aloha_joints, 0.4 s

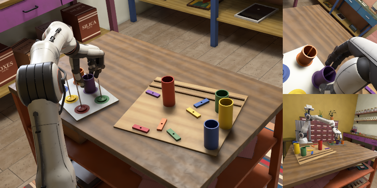R joints -41 20 86 -43 53 37, 610 403 73, 1 2 -100, 100 9 1, 54, tips 21 29 177, 33 104 178, 8 104 178, -14 57 88, -31 57 80. Torso joints 351. Base. Camera -312 -599 902, 64 51 -57, 57 -82 -10
[-0.718, 0.344, 1.504, -0.748, 0.931, 0.651, 0.40, 0.021, 0.029, 0.177, 0.033, 0.104, 0.178, 0.008, 0.104, 0.178, -0.014, 0.057, 0.088, -0.031, 0.057, 0.080, 0.351, 0.000, 0.000, 0.000]

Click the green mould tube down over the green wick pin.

[-0.717, 0.343, 1.497, -0.746, 0.939, 0.642, 0.40, 0.021, 0.028, 0.176, 0.034, 0.104, 0.178, 0.009, 0.104, 0.178, -0.014, 0.057, 0.093, -0.030, 0.056, 0.083, 0.351, 0.000, 0.000, 0.000]
